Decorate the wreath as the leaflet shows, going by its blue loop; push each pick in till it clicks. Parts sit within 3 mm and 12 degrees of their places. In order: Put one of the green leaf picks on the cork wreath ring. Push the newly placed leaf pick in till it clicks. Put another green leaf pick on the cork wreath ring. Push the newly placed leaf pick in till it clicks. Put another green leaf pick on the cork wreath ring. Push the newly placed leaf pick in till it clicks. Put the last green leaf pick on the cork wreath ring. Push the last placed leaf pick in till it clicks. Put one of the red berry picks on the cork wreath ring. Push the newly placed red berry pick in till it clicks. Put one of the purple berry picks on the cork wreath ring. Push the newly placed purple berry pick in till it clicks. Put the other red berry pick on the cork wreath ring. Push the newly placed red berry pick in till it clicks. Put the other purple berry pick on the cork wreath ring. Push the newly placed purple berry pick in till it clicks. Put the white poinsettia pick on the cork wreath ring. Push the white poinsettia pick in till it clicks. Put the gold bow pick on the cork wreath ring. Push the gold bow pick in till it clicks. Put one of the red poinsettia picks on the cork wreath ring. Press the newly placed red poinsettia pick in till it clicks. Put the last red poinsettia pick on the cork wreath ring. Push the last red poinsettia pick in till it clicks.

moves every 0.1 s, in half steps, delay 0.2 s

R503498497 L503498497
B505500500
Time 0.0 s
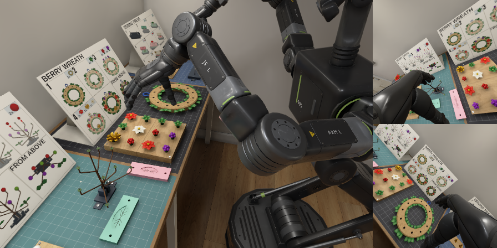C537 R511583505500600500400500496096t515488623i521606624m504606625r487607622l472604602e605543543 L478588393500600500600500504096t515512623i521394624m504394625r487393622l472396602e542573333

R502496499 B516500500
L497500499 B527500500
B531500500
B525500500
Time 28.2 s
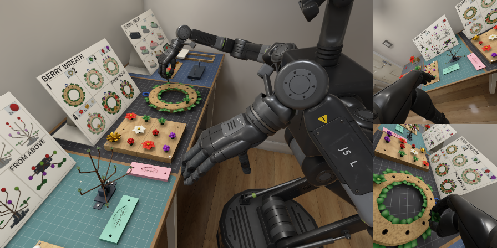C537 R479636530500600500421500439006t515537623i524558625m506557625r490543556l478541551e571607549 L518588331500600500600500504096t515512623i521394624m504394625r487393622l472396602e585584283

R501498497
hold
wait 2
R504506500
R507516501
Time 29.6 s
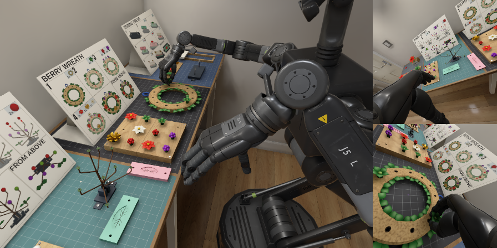C537 R480645530500600500421500439006t515537623i523557625m506557624r490543556l478541551e574609549 L518588331500600500600500504096t515512623i521394624m504394625r487393622l472396602e585584283

hold
hold
Rt501506499i499496499m500497499
Rt500502500i500499500m500499500
Rt500499500i500501500m500501500
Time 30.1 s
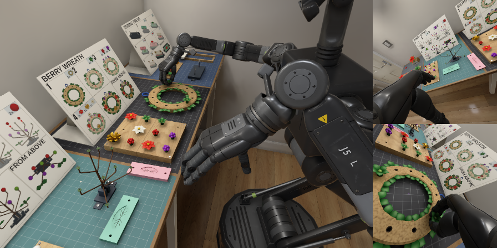C537 R480646530500600500421500439006t515536624i523557625m506557624r490543556l478541551e573609549 L518588331500600500600500504096t515512623i521394624m504394625r487393622l472396602e585584283

Ri500501500m500501500
Rt500499500i500502500m500502500
Rt500498500i500503500m500503500
Rt500494500i500506500m500508500r500499501l500499501
Rt500488500i500512500m500513500r500499502l501498503
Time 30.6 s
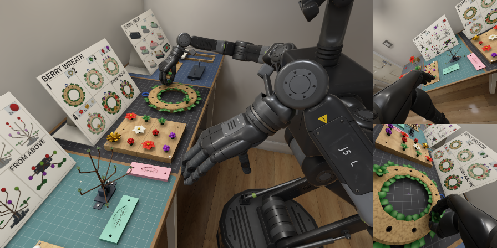C537 R480646530500600500421500439010t515534624i524560625m506559625r490543556l478541551e573609549 L518588331500600500600500504096t515512623i521394624m504394625r487393622l472396602e585584283

Rt500486500i500513500m500514500r500498506l501498505
Rr500499504l500499503
Rl500500502
Rm501501501r500498503l500500502
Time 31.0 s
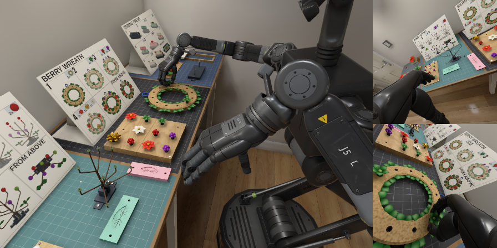C537 R480646530500600500421500439035t515522624i524572625m506573625r490541560l479539555e573609549 L518588331500600500600500504096t515512623i521394624m504394625r487393622l472396602e585584283

R502496499i500501501r500498503
R502486499r500499503
R500474500r500500502l500500502
R496470495
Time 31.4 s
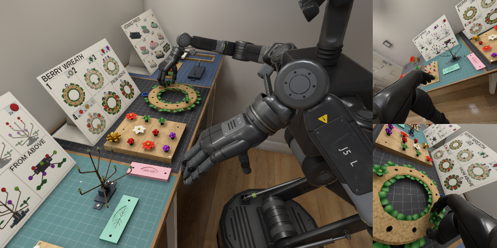C537 R480645530500600500421500439041t514519624i524575625m507575626r490539563l478539557e573609549 L518588331500600500600500504096t515512623i521394624m504394625r487393622l472396602e585584283

R491474489r500501502
R481484482l501500501
R475494478
R481500480
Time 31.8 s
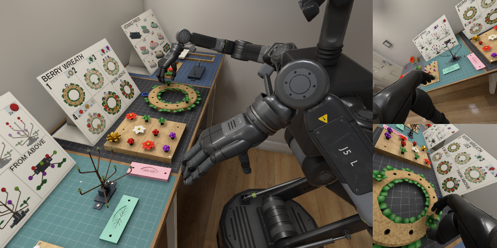C537 R478640529500600500421500439042t514519624i524575626m507575626r490540565l478539559e570609548 L518588331500600500600500504096t515512623i521394624m504394625r487393622l472396602e585584283

R491504489
R498512494
R501522497
R502528499
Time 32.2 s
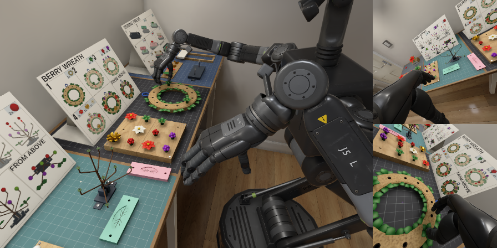C537 R475641526500600500421500439042t514519624i524575626m507575626r490540566l479539559e567610546 L518588331500600500600500504096t515512623i521394624m504394625r487393622l472396602e585584283

R502538499t501500501
R500538500
R501538502499498498500
hold
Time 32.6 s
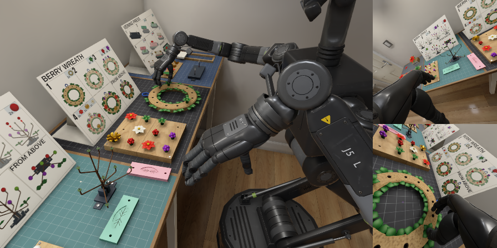C537 R475642525499600501421500439042t514519623i524575626m507575626r490540566l479539559e567611546 L519588331500600500600500504096t515512623i521394624m504394625r487393622l472396602e585584283

Rt503499502
R498534501
R500516500
R499494498
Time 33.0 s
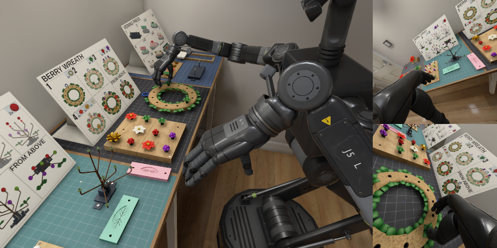C537 R475642525500600502421501439041t514519624i524575626m507575626r490540566l479539559e566611546 L518588331500600500600500504096t515512623i521394624m504394625r487393622l472396602e585584283

R496466480496492502500
R494442455497486503500
R490448426499478503500t500500499
R486472406498472501500t499500499
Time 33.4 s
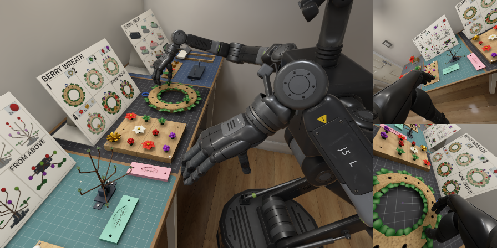C537 R474638523500600500423501436042t516518625i524575626m507575626r490540566l479539559e563610545 L517588331500600500600500504096t515512623i521394624m504394625r487393622l472396602e585584283

R483490399500470500500e446506464
R482494395500468500500t499500500
R482496397500468500500
R483498399498468501500
